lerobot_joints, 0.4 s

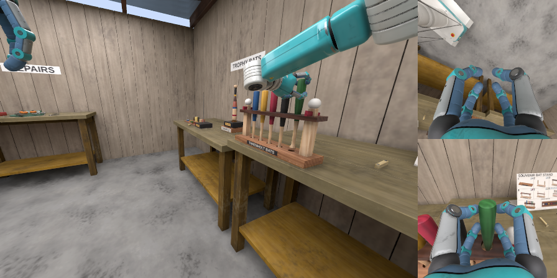R joints 98 39 -109 51 -138 100 65, 660 -465 272, 20 -97 -14, -71 -5 -71, 39, tips 0 -26 122, 27 0 123, 0 27 123, -25 0 123. L joints 102 64 -71 96 -71 99 147, 466 233 289, 3 -1 -100, -1 100 -1, 28, tips 0 20 123, 21 0 123, 0 -21 123, -21 0 123. Torso joints 394. Base. Head -12 15. Camera 169 -19 234, 94 -20 -26, -21 -98 0
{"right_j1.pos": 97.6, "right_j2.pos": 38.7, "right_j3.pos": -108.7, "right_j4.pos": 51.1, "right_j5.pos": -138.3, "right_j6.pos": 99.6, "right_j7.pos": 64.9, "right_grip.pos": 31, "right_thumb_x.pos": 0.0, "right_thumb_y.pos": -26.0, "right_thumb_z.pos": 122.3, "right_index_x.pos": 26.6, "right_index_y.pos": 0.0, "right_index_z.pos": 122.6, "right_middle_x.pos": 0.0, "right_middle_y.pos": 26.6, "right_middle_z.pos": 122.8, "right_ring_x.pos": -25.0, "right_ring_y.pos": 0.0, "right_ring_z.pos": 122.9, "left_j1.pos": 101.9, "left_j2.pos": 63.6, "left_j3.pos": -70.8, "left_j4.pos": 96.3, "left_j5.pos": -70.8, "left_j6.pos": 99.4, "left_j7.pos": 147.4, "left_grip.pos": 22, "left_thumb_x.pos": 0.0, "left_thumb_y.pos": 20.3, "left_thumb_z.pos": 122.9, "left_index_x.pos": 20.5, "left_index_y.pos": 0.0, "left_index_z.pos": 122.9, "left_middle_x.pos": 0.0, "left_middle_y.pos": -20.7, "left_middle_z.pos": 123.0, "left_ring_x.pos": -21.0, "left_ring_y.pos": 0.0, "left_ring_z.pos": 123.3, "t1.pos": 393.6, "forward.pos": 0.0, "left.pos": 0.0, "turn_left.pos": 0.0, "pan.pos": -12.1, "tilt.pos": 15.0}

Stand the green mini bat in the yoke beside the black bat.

{"right_j1.pos": 97.3, "right_j2.pos": 38.3, "right_j3.pos": -108.5, "right_j4.pos": 50.7, "right_j5.pos": -138.1, "right_j6.pos": 99.4, "right_j7.pos": 64.8, "right_grip.pos": 20, "right_thumb_x.pos": 0.0, "right_thumb_y.pos": -16.4, "right_thumb_z.pos": 118.5, "right_index_x.pos": 12.5, "right_index_y.pos": -1.0, "right_index_z.pos": 117.6, "right_middle_x.pos": 1.0, "right_middle_y.pos": 13.5, "right_middle_z.pos": 118.4, "right_ring_x.pos": -11.0, "right_ring_y.pos": -1.0, "right_ring_z.pos": 117.8, "left_j1.pos": 101.8, "left_j2.pos": 63.6, "left_j3.pos": -70.8, "left_j4.pos": 96.3, "left_j5.pos": -70.8, "left_j6.pos": 99.4, "left_j7.pos": 147.3, "left_grip.pos": 22, "left_thumb_x.pos": 0.0, "left_thumb_y.pos": 20.2, "left_thumb_z.pos": 123.4, "left_index_x.pos": 20.2, "left_index_y.pos": 0.0, "left_index_z.pos": 123.1, "left_middle_x.pos": 0.0, "left_middle_y.pos": -20.6, "left_middle_z.pos": 123.1, "left_ring_x.pos": -21.4, "left_ring_y.pos": 0.0, "left_ring_z.pos": 123.4, "t1.pos": 393.6, "forward.pos": 0.0, "left.pos": 0.0, "turn_left.pos": 0.0, "pan.pos": -12.1, "tilt.pos": 15.0}
